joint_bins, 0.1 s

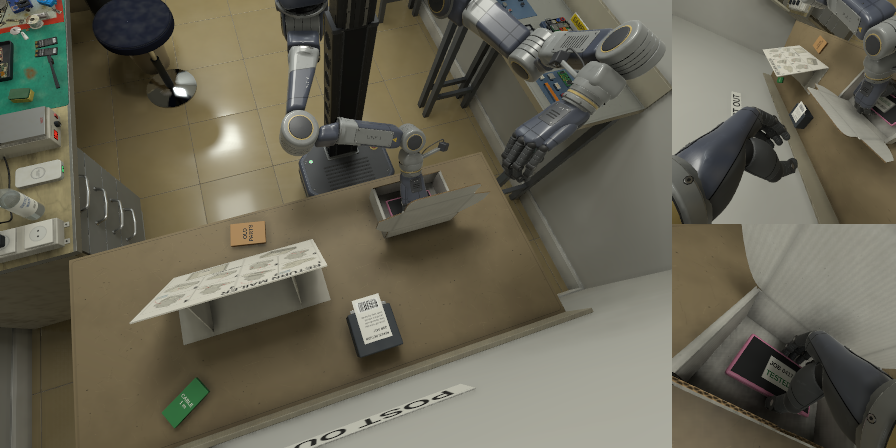R joints 14 75 -101 87 38 -72 85, 532 2 25, 0 0 -100, 100 -1 0, 69, tips 15 3 125, 21 87 125, 4 88 125, -12 88 122, -27 83 109. L joints 15 98 -35 44 78 -96 -69, 645 101 400, 42 0 -91, 1 100 0, 30, tips 16 -24 125, 21 -69 125, 4 -69 126, -13 -70 121, -27 -72 109. Torso joints 590. Base. Camera 856 -382 983, -32 13 -94, 30 95 3

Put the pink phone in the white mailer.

128 128 128 127 128 129 128 144 128 128 128 128 128 128 128 128 128 128 128 128 128 128 128 128 128 128 128 128 128 128 81 128 128 128 128 128 128 128 128 128 128 128 128 128 128 128 128 128 128 128
